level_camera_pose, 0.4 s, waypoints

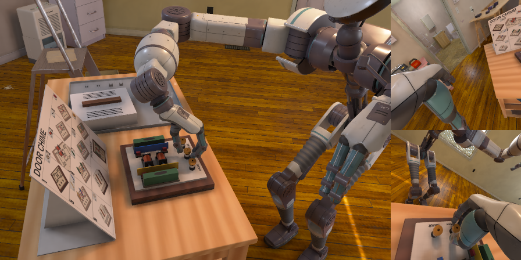R 4 667 844, 0 100 -1, 96 0 -28, 27, tips 21 35 153, 34 82 154, 9 83 155. L 325 438 493, 0 100 0, 72 0 70, 119, tips 22 14 152, 30 -130 154, 6 -130 154. Base. Camera 732, 3 57 82, 100 -5 0
R501667461500600499596500472027t500500500i500500500m500500500 L581609373500600500572500570119t500500500i500500500m500500500 B500500500

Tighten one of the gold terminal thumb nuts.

R501667461501600501600499509027m500499499
